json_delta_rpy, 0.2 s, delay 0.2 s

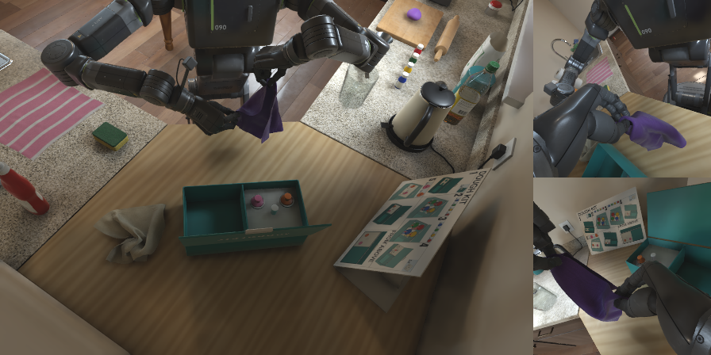R 395 -53 234, -40 73 -56, 91 41 -12, 0, tips 14 40 125, 22 51 126, 7 48 125, -10 43 56, -22 42 51. L 374 40 334, 0 0 -100, 67 74 0, 0, tips 16 -43 122, 23 -57 124, 6 -55 124, -10 -43 56, -22 -42 51. Base. Camera 1045 -199 988, -49 22 -85, 22 97 12

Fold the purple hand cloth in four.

{"right": {"position": {"x": 4.5, "y": -7.5, "z": 1.9}, "rotation": {"roll": -6.7, "pitch": -2.8, "yaw": -1.4}}, "left": {"position": {"x": 9.0, "y": 2.3, "z": -10.0}, "rotation": {"roll": 0.1, "pitch": 0.2, "yaw": 1.8}}}
